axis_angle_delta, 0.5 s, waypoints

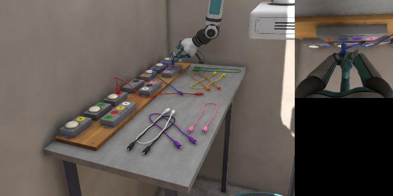R 585 -303 89, 79 0 -61, 50 56 65, 18, tips 0 21 116, -4 5 131, 6 6 143, 15 -15 89, -8 -3 143. Base. Camera 78 1074 473, 41 -83 -38, -91 -42 -5

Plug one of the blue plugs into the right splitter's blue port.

position: -0.1 -0.1 -0.6; rotation: 0.40 -0.87 -0.30 2.0; gripper: 1.5; thumb: 0.0 0.4 -0.4; index: -1.1 0.0 -1.3; middle: -0.8 -0.6 -0.6; ring: -0.3 -0.1 0.4; little: 0.8 0.5 -0.6
